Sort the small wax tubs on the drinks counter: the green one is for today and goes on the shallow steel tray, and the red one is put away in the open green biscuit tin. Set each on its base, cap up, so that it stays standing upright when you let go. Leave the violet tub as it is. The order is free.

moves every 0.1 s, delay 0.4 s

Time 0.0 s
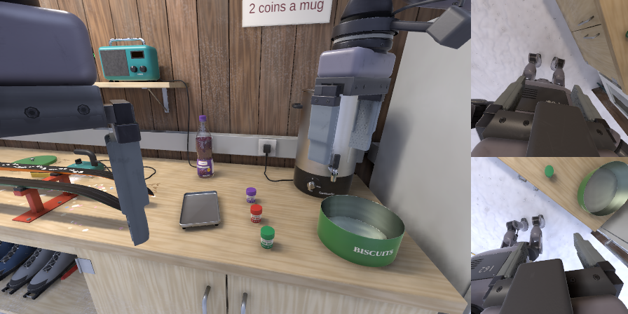C520 R537527320499600501584500555094e595493282 L469529272499600500584501555094e418489223

hold
R501501501
R505503504501501501500
R511506510502503502500
R518511517503505503500
R523518523504506504500e521521503
R526525527505506505500e524528504
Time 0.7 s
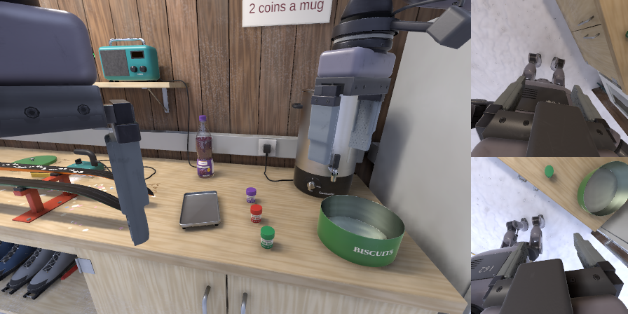C520 R538528320499600501584500555094e596494282 L469529272499600500584500555094e418489223

R527531529505506505500e526535507
R524538531505505506500e525542511
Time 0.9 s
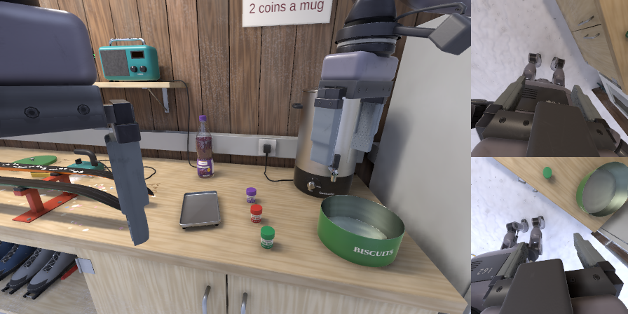C520 R540529322498600503585500553094e599497283 L469529273499600500584500555094e418489223

R518545532505503506500e522546514
R509549530506501505500e517550517
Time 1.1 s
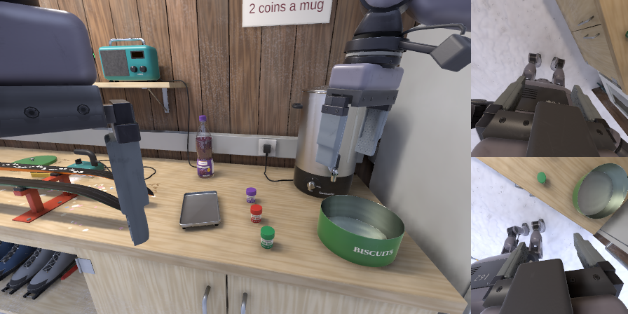C520 R545533327495600506587502549094e604503283 L469529272499600500584500555094e418489223

R498550528506498504500e510550521
R486550525507495504500e503550524
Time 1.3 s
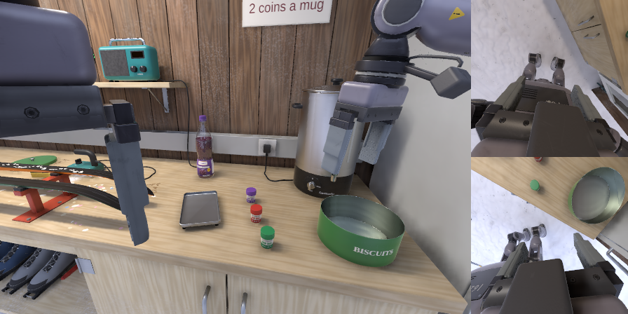C520 R551540334491599510589504545094e610512286 L469529273499600500584500555094e418489223

R475546522507493503500e498547525
R466540517508491503500e491542527
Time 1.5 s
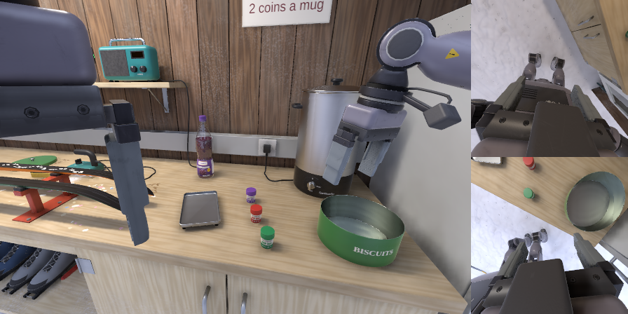C520 R554553342486598515590506544094e614522289 L469529272499600500584500555094e418489223

R461533513509490503500e487538525
R459525509509489503500e486533523
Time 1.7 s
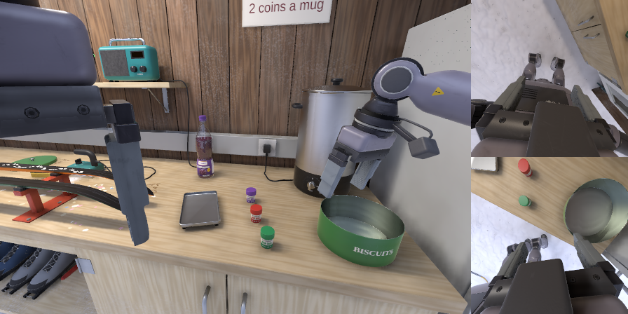C520 R553561346484597517588507546094e615533294 L469529273499600500584500555094e418489223

R461518505508490503500e485525521
R466511503508491502500e487516516
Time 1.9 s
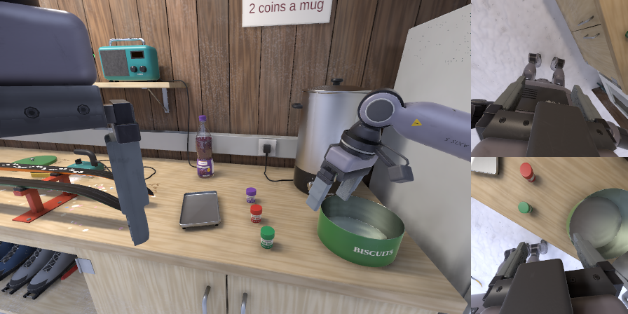C520 R545572351479595522584506553094e613542299 L469529272499600500584500555094e418489223

R473507501506493502500e488512512
R483504500504496501500e492506508
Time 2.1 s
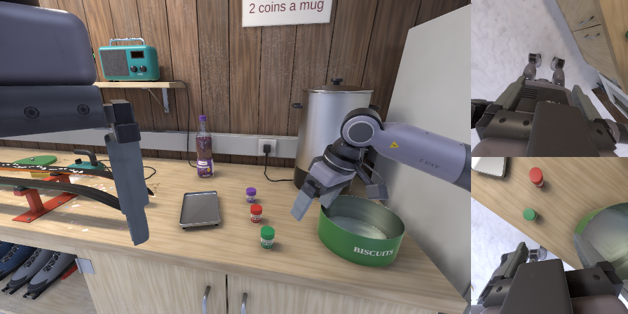C520 R537578353476593527580504560094e610549305 L469529272499600500584501555094e418489223

R493502499
R498500500
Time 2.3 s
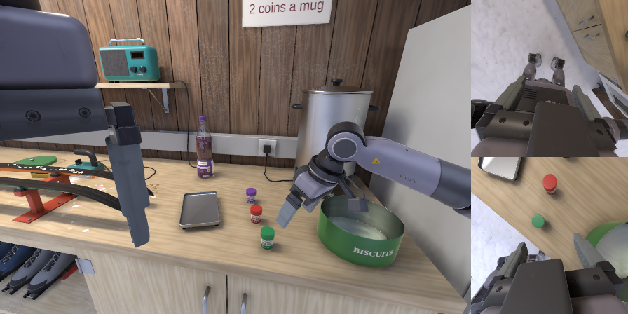C520 R531580353473592529576502564094e607553308 L469530272499600500584501555094e418489223

R500500500
hold
